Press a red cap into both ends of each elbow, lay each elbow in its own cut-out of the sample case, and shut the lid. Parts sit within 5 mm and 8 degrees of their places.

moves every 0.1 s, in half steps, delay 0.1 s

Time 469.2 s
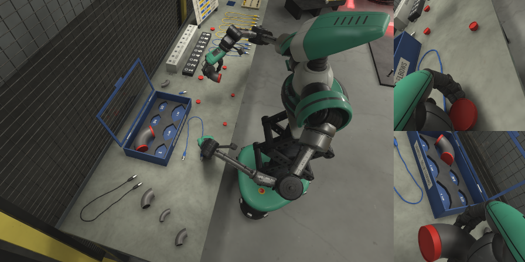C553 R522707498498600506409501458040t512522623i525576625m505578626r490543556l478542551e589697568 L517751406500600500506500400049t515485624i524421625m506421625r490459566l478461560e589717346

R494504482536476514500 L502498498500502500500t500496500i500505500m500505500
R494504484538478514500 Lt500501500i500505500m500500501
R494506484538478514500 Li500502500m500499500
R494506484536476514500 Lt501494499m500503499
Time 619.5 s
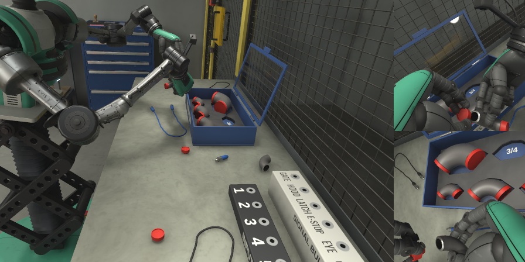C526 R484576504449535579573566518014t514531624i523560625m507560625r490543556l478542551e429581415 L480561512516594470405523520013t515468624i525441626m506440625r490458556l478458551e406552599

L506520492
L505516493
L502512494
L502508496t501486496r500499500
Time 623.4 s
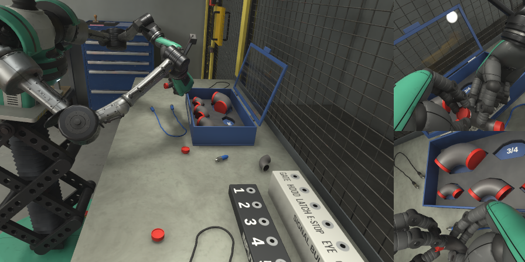C526 R484576504449535578573566518013t514532624i524561626m505561627r490543556l478542551e429581415 L482568509515594469405522520012t515467624i526441625m506439625r490457556l478458551e407556597

Lt500501500m500498500
Lt500501499i500499499m500498500
Lt500501499i500498499m500498500
Rt502528488 Lt500505500i500493500m500495500r500501501l500501501
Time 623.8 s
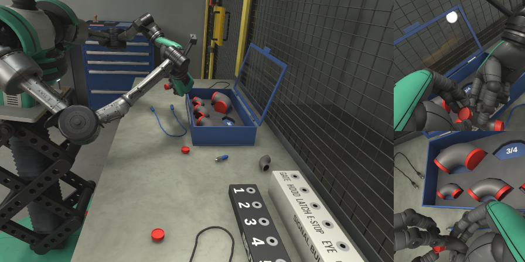C526 R484576504449535578573566518013t512533624i524561626m505562627r490543556l478542551e429581415 L482568509515594469405522520016t515469624i526439626m506437625r490457556l478458551e407556597

Lt499509500i500490500m500493500r500500503l500500503
Lt500507501i498492500r500501504l500501504
Rm500484493 Li498497500r500503504l501503504
Lt500500501i498500500r500503504l501502505
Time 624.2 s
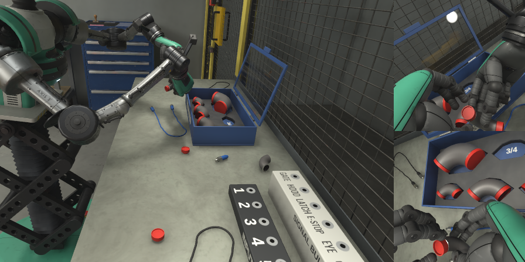C526 R484576504449535578573566518013t509535623i524560626m505564628r490543556l478542551e429581415 L482567509515594469405522520033t515477624i525429625m506430625r490458560l478459554e407556597

Li499501500r500502504
Rt507526489 L498498499r500500502
Lr500500502l500500502
L500494500
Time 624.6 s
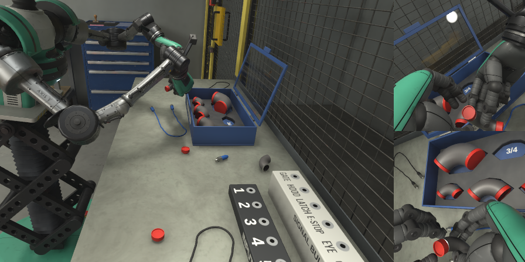C526 R484576504449535578573566518013t509535623i524560626m506564628r490543556l478542551e429581415 L482567509515594469405522520032t515477625i524429625m506430625r490461564l479461559e407556597

L498488504r500500502e500488504
R501498498 L495482507r500499501
R512498492494498493500 L491472516504500502500r500499501
R526498485486496486500t507527488 L484466528507502503500
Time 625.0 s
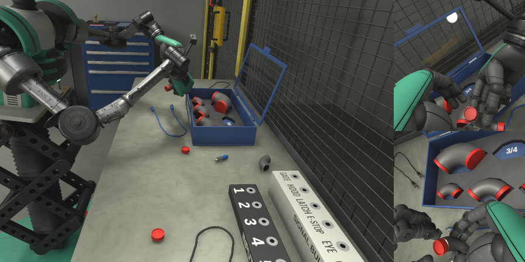C526 R484576504449535578573566518013t509535623i524560626m506564628r490543556l478542551e429581415 L482565510515594469405522520032t515477625i524429625m506430625r490460566l478461560e407554598

R546498473476494475500 L477474545513504505500
R560498464466492467500 L472490558518506509500
R567498458461490462500 L468502567521506511500
R570500457462490461500t507526489i497488495m500483492 L465512570523508512500
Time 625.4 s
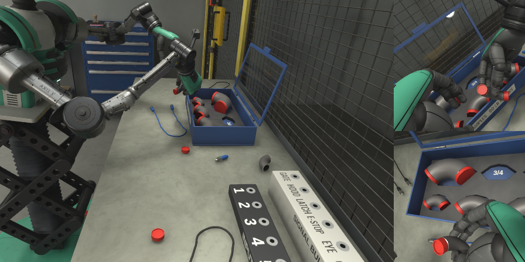C526 R495576497454560566584553511013t510535623i524561626m506564628r490543556l478542551e436571415 L476561521510597479404515525032t515477625i524429625m506430625r490460566l478461560e401548603

R570500457462490461500 L466516568525508513500
R570500457460490460500 L467516564524508510500
R570500457460492460500 L475512550518506508500
R569500459461492458500 L484508534512504507500
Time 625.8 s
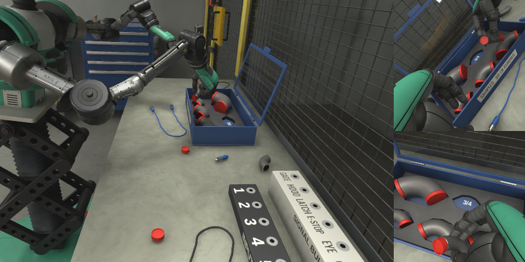C526 R511578486470586541595530506013t511535623i524561625m508564627r490543556l478542551e440562416 L469564536502600496405504532032t515477625i524429625m506430625r490460566l478461560e393546608

R569502459461490458500 L491502516
R569504459460490460500
R567504458462490461500
R563504463464490461500e502484494 L500500500
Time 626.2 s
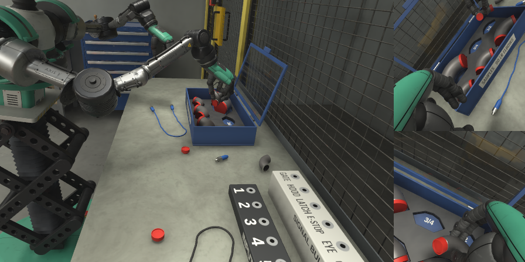C526 R524578477492598516599507507013t511535623i524561625m508564627r490543556l478542551e442558416 L468565539500600500406500533032t515477625i524429625m506430625r490460566l478461560e392545609

R549504470472492469500t507526489m498484493
R532504481482494480500
R515502491491498490500
Rt506527488i498487496
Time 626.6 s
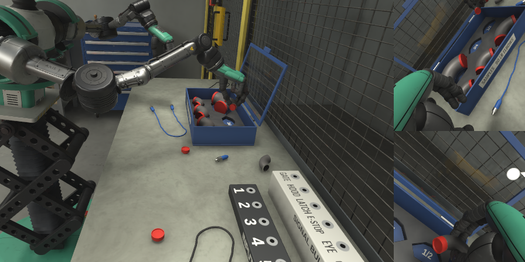C526 R536579469512599495598488514013t512535623i524562625m507564627r490543556l478542551e442555415 L468565539500600500406500533032t515477625i524429625m506430625r490460566l478461560e392545609

hold
R499500502501500498500
hold
hold
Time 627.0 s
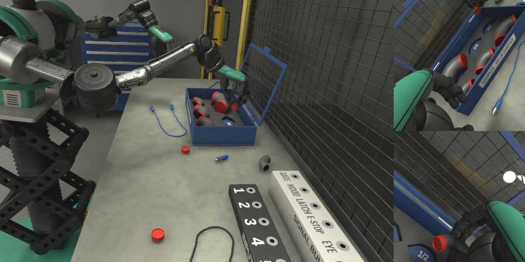C526 R537580469515599494598486514013t513535623i524562626m507564627r490543556l478542551e442555415 L468565539500600500406500533032t515477625i524429625m506430625r490460566l478461560e392545609

R503510499500504496500
R509524499500508489500
R513546501502510486500
R513560501502510486500
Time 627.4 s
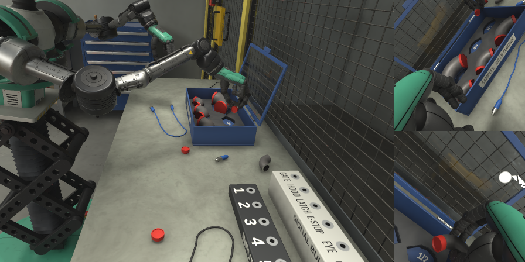C526 R538583469520598494598481511013t513535623i524562626m507564627r490543556l478542551e441559415 L468565539500600500406500533032t515477625i524429625m506430625r490460566l478461560e392545609

R508566501500508489500
R504560502500504494500
R500548500
R500530500
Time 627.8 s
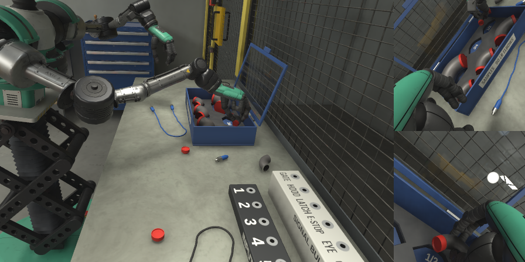C526 R540595469525596493597475506013t513535623i524562626m507564627r490543556l478542551e439564416 L468565539500600500406500533032t515477625i524429625m506430625r490460566l478461560e392545609

R500514500
hold
hold
hold
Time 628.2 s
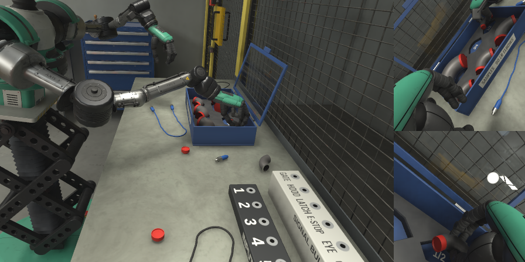C526 R540600469526596493597475506013t513535623i524562626m507564627r490543556l478542551e439566416 L468565539500600500406500533032t515477625i524429625m506430625r490460566l478461560e392545609

R498502499
R500508500501500498500
R500514500502498496500
R500518500502498496500t505528487e497504492
R500520500
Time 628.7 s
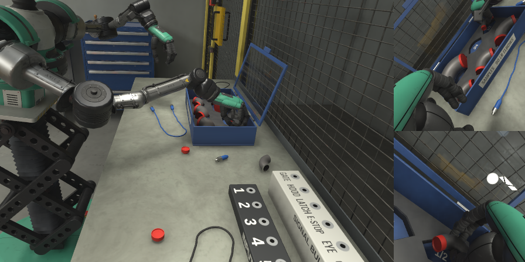C526 R540602469527596493596473507013t513535623i524562626m507564627r490543556l478542551e438567416 L468565539500600500406500533032t515477625i524429625m506430625r490460566l478461560e392545609

R500518500501500498500
R500512500t504527488
R500506500
hold
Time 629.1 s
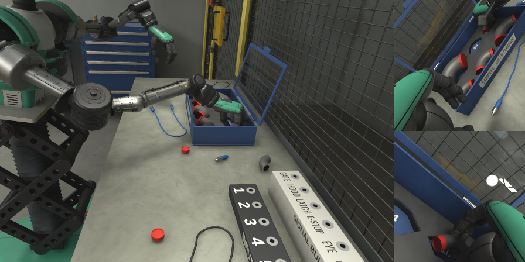C526 R541606469528596494596472507013t512535623i524562626m507564627r490543556l478542551e438568415 L468565539500600500406500533032t515477625i524429625m506430625r490460566l478461560e392545609

hold
hold
R498502499
R498506499
hold
